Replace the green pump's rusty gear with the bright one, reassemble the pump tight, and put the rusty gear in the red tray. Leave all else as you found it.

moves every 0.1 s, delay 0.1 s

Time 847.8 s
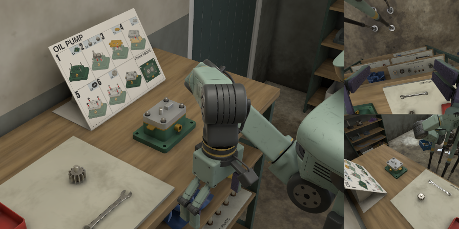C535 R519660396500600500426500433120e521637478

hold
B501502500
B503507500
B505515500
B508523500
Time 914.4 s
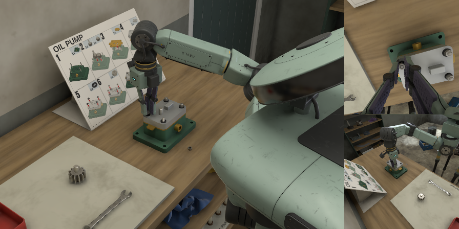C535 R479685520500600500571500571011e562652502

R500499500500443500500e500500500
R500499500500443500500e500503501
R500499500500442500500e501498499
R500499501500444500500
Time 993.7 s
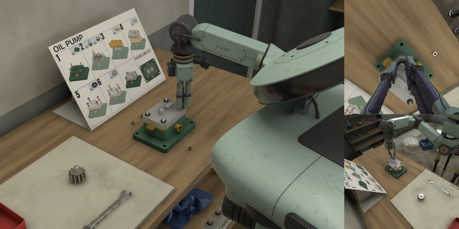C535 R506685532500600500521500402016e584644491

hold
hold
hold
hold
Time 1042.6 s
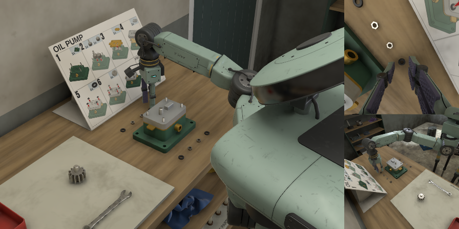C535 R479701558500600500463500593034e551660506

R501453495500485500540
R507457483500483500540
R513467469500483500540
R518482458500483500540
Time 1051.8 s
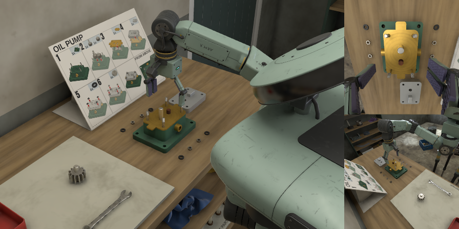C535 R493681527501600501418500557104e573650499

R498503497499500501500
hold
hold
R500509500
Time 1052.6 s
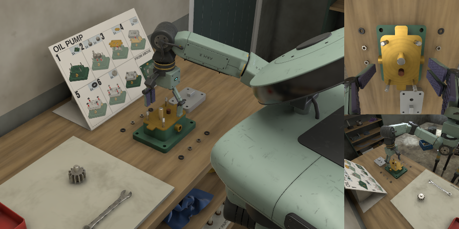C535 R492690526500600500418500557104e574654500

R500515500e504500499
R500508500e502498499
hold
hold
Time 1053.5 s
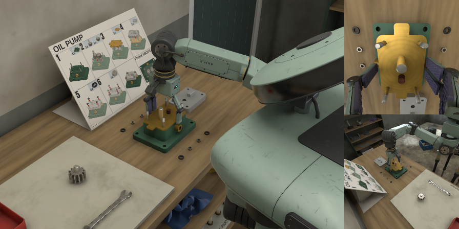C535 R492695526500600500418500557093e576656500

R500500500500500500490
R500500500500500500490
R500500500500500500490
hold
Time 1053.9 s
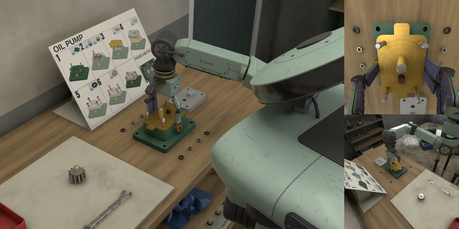C535 R492695526500600500418500557090e576656500

hold
R500495500
R500489500
R500483500
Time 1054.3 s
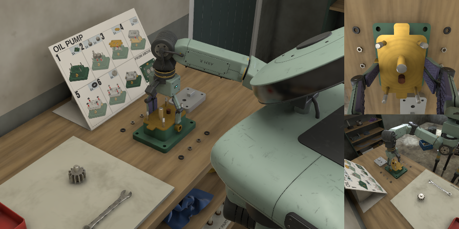C535 R492695526500600500418500557090e576655500

R500480500
R500475500
R500474500
R500477499
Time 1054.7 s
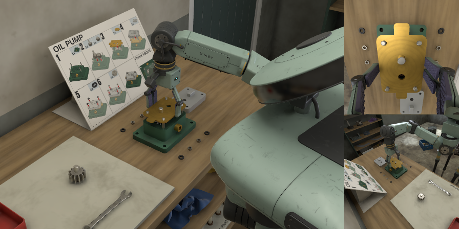C535 R492687526500600500418500557090e574652499

R500482500
R504486503
R509489506
R517492509
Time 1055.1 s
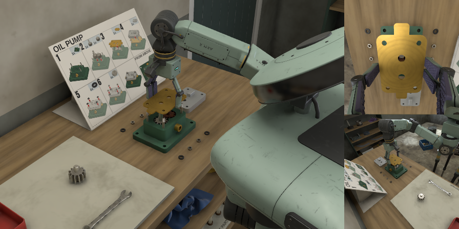C535 R493679526500600500418500557090e573648498

R524495513
R532497519500501500500
R538498523
R543499525e522502490
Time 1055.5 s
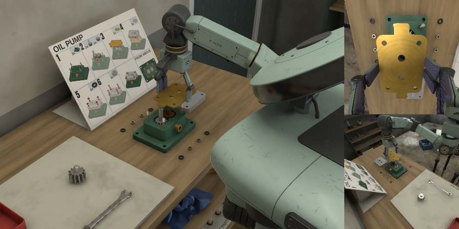C535 R502677532500600500418500558090e579649496

R544499525e522493485
R545499526e519493486
R544499526e516499490
R544505526e515506493
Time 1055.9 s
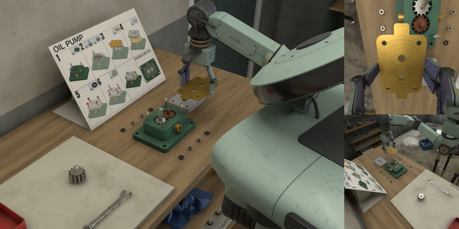C535 R521677543500600500418500558090e588648491

R540513523e515510495
R529528516
R514542509
R505548503e513513496
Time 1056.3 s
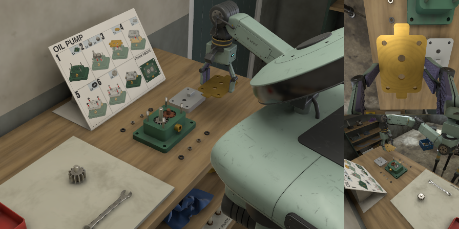C535 R537684552500600500419500558090e594653489

R501545501e510507495
R500536499e508511498
R499531499e506513500
R500522500
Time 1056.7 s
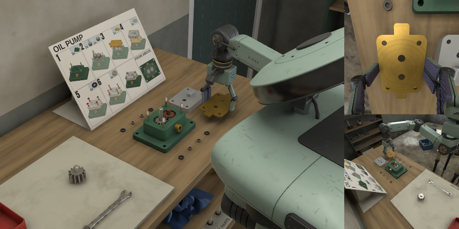C535 R538703553500600500418500558090e599659488

R500514499
R500506500
hold
hold
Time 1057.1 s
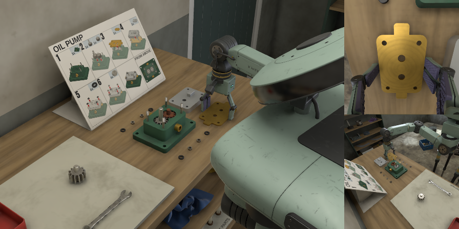C535 R538710553500600500418500558090e600662488

hold
R500500500500500500514
hold
hold
hold
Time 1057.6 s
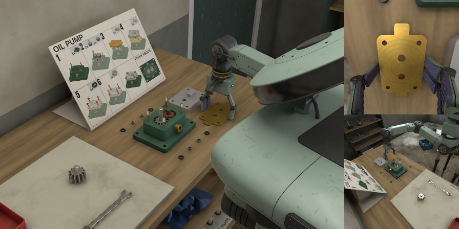C535 R538710553500600500419500558094e600662488

hold
hold
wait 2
R500493500
R500485500500500500460
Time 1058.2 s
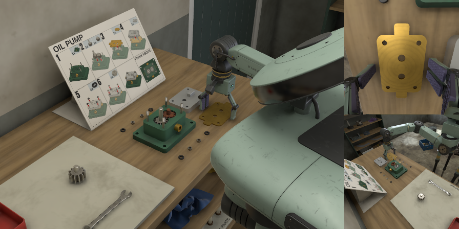C535 R538710553500600500418500558104e600662488

R500475500500500500460
R500470500500500500460
R500463500500500500460
R498458499500500500460
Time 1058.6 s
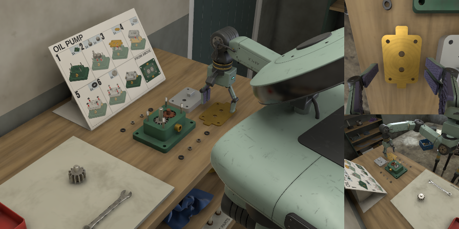C535 R539701553500600500418500558092e598657487

R492455495500500500460
R484459491500500500460
R471471485500500500460
R461488480500500500468
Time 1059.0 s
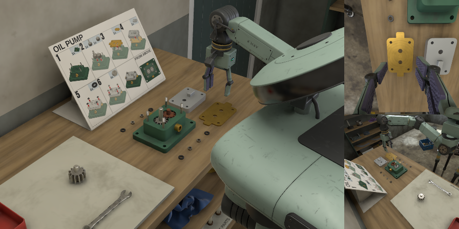C535 R535683551500600500418499558056e594649487

R455497477
R456500477
R456500476
R456500476
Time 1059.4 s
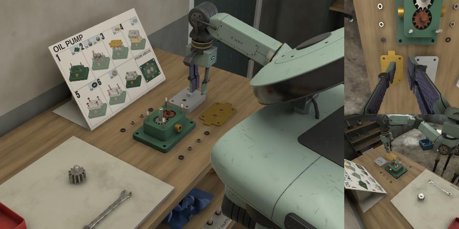C535 R518680542500600501418500558024e587645490

R461500479
R465500482
R473500486e483493504
R479500489
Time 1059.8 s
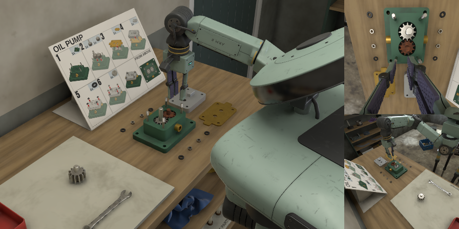C535 R501680533500600501419500558024e578643493

R488500494
R496500498
hold
hold
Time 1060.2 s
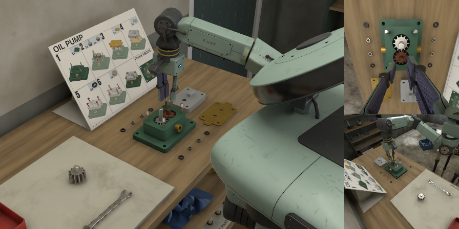C535 R495680530500600500419500558024e575641494

hold
R501509500
R501519500
R500524500
R500524500
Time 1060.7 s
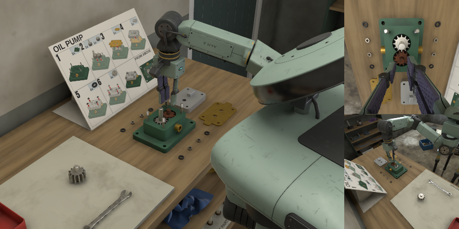C535 R495683530500600500418499558024e576643494

R500521500
R501516500
R501509500
R500503500
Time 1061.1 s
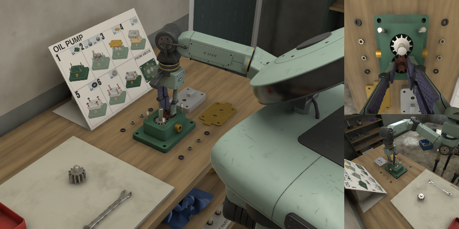C535 R495692530500600500418500558024e578647495

hold
R500500500500500500476
hold
hold
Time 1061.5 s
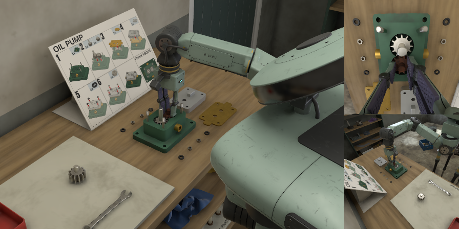C535 R495693530500600500419499558022e578647496

hold
hold
hold
hold
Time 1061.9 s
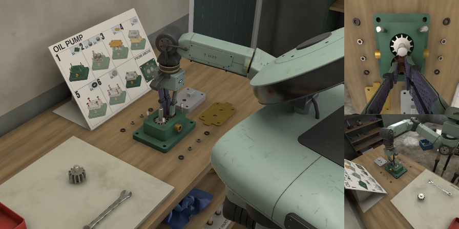C535 R495693530500600500419499558012e578647496

hold
hold
hold
R500493500
R500486500
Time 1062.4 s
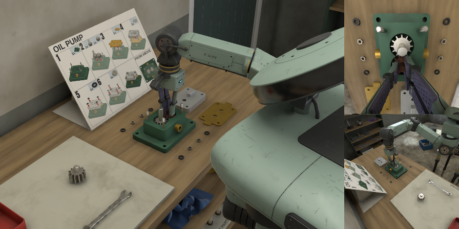C535 R495693530500600500419500558012e578647496

R500482500
R500479500
R500474500
R499469500
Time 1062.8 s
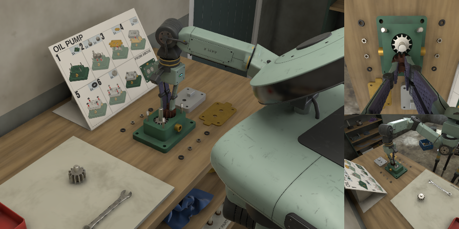C535 R495686530500600500419500558012e577645495

R500468500
R499471498
R496475493
R490480485
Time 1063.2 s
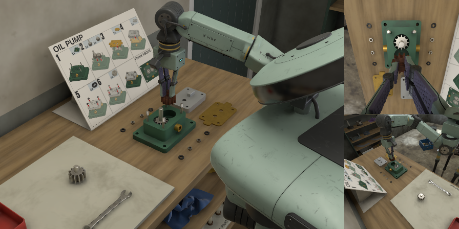C535 R495674530500600500418499558012e574640493

R483487474e490495500
R477494464e488501505
R473498458
R470500454
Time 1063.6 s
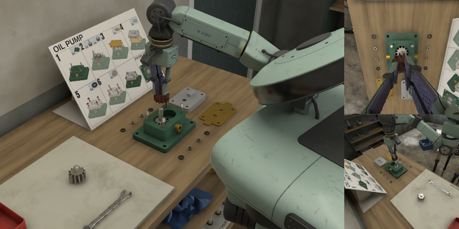C535 R489668520500600501419499558012e570637493

R469500452499500500500e477502507
R469499452e474503508
R469499452e472498504
R469499451e467501505
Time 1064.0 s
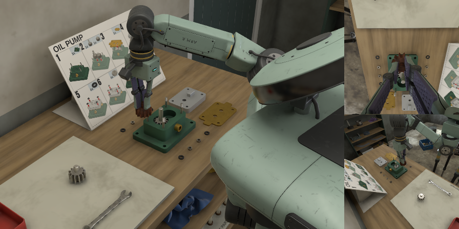C535 R476668500500600500419500558012e561637495

R469499451e465501504
R470503454e463503504
R474515459e466511507
R479530467e474515508
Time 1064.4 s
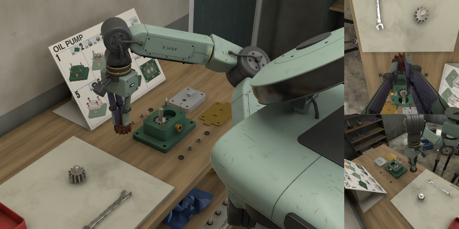C535 R463668480500600500419500558012e546637497

R488542482
R496548493
R500544500
R501535501
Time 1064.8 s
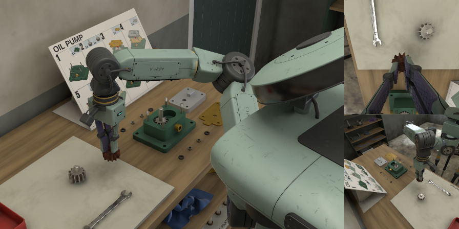C535 R457685470500600500418500558012e539644500

R501525500
R500517500
R500508501
hold
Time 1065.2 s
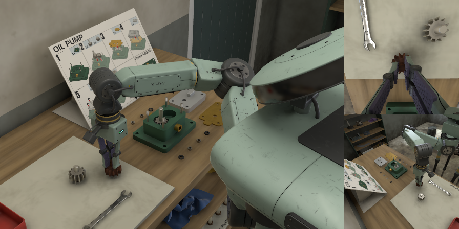C535 R457697471500600500419500558012e540649503

hold
R500500500500500500516
hold
hold
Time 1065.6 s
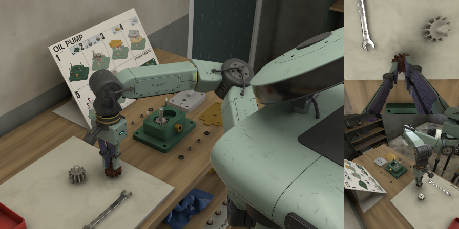C535 R457697471500600500419500558014e540649503

hold
hold
hold
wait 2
R500490500500500500497
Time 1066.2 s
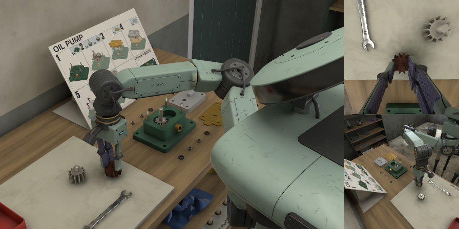C535 R457697471500600500419500558028e540649503

R499479499500500500497
R491476498500503500497
R481481496500507500500
R470490494500510500500
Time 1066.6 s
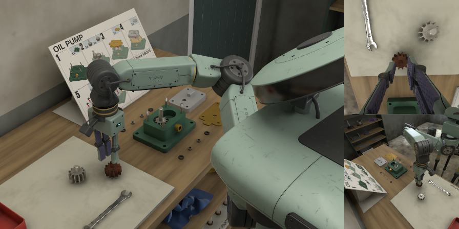C535 R454690470500600500420500560025e539646502

R462495492500512500500e461498492
R460499491501511500500e457507493
R463501492501510500500e462506492
R473505494500508500500
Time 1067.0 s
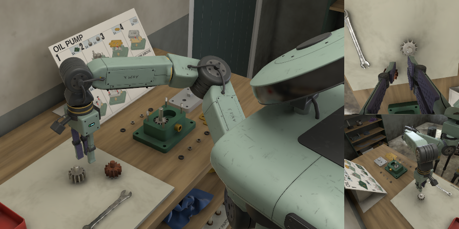C535 R439688467501600500431500572025e523645498

R482506496500505501500
R492505499500502501500
R497502500
R500501500
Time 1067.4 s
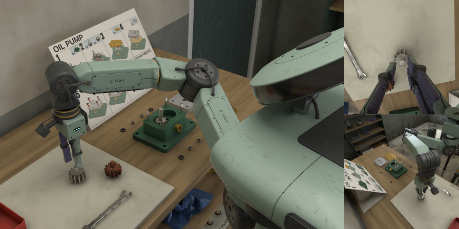C535 R432690466500600500436500577025e515646496

hold
R500502500
R500509500
R500517500
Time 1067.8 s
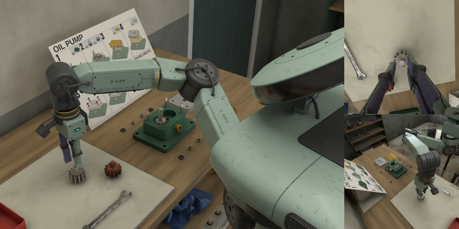C535 R432690466500600500436500577025e515646496

R500518500
R500515500
R500509500
hold
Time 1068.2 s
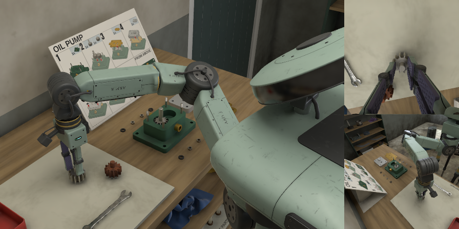C535 R432697465500600500436500577025e516649498

hold
R500499500500500500475
hold
hold
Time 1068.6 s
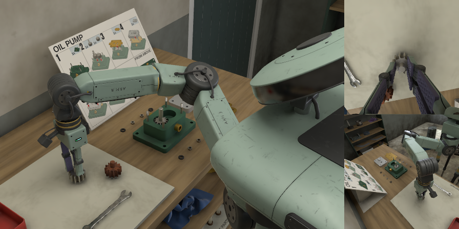C535 R432698466500600500436500577021e516649498

hold
hold
hold
hold
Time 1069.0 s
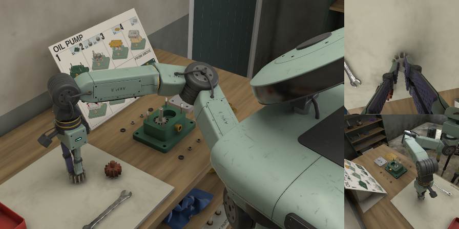C535 R432698466500600500436500577012e516649498

hold
hold
hold
R500496500
R500491500
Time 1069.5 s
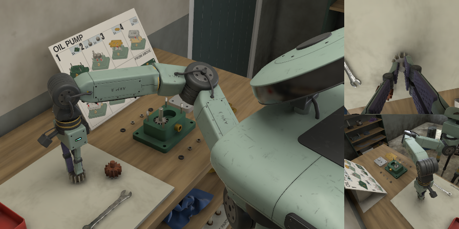C535 R432697466500600500436500577012e516649498

R500486500
R500485500
R500483499
R500481500500499500500
